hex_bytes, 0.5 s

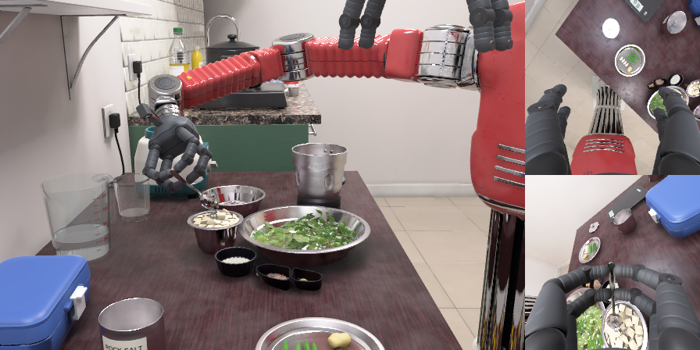R -146 249 878, 23 52 -83, -84 54 11, 4, tips 18 -11 130, 18 9 130, -18 9 131, -18 -9 131. L 154 7 532, 0 100 0, -69 0 72, 126, tips 18 74 147, 18 -74 147, -18 -74 147, -18 74 147. Camera 406, 0 26 96, 100 1 0

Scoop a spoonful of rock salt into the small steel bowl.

7F872F760A9896062FFFF800800800800800800800800800800800800800800800800800800000800800800800800800800800800800800800
